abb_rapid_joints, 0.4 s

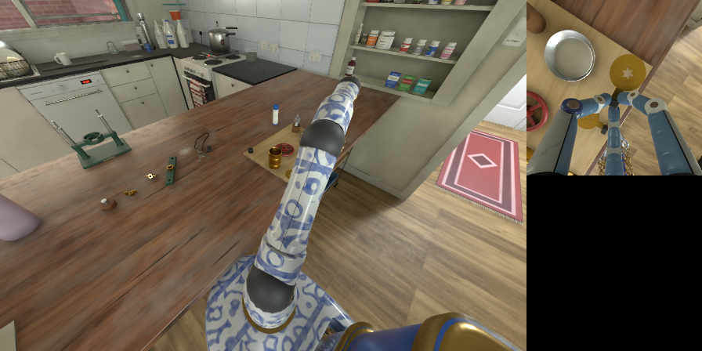R joints 73 41 -1 54 3 67 104, 256 -622 93, 14 -29 -95, -99 -4 -13, 11, tips 0 -13 146, 13 7 146, -11 6 146. Torso joints 420. Base. Head -46 46. Camera -4 92 556, 48 -50 -72, -72 -69 0
MoveAbsJ [73.3,40.9,-0.6,53.6,3.5,67.2,104.2], vmax, fine, tool0;
g_MoveTo 10.7;
Set_thumb [0.0,-13.2,146.1];
Set_index [12.7,6.7,146.1];
Set_middle [-11.0,6.0,146.4];
Set_torso [419.8];
Set_base [0.0,0.0,0.0];
Set_head [-46.3,45.7];

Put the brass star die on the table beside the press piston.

MoveAbsJ [66.6,31.6,2.5,64.4,-0.7,66.0,110.0], vmax, fine, tool0;
g_MoveTo 0.0;
Set_thumb [0.0,-4.8,142.3];
Set_index [-0.7,-0.8,138.6];
Set_middle [2.2,-0.8,139.0];
Set_base [0.0,0.2,0.0];
Set_head [-46.1,45.7];
